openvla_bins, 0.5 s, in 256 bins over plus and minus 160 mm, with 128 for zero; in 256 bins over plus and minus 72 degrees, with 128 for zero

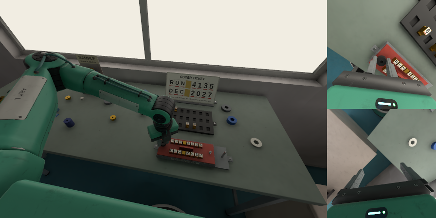R 602 90 376, 1 70 71, -70 -51 50, 110. L -2 146 568, 0 69 72, 93 -27 26, 27. Base. Camera 565, 0 -70 -72

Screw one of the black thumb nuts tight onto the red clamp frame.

128 128 128 128 128 128 255 128 129 128 128 198 200 56 128 128 128
